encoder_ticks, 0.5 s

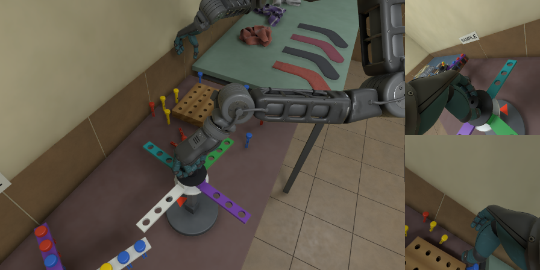R joints -30 12 -28 135 -40 -97 78, 282 -209 248, 0 1 -100, 57 -82 0, 60, tips 15 9 124, 21 84 125, 4 84 125, -12 85 122. L joints 2 43 -17 108 25 -61 29, 508 322 246, -1 1 -100, -100 0 1, 26, tips 16 -26 124, 24 -66 125, 6 -67 125, -10 -42 57. Torso joints 572. Base. Camera 661 676 797, -31 -60 -74, -90 45 2
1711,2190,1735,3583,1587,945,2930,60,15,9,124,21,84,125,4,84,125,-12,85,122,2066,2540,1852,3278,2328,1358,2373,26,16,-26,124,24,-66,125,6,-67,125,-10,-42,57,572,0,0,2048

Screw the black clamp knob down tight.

1711,2189,1734,3582,1586,944,2931,60,15,9,124,21,84,125,4,85,125,-13,85,122,2221,2661,1730,3106,2944,1425,1557,12,16,-44,119,23,-56,122,6,-59,122,-10,-42,56,572,0,0,2048
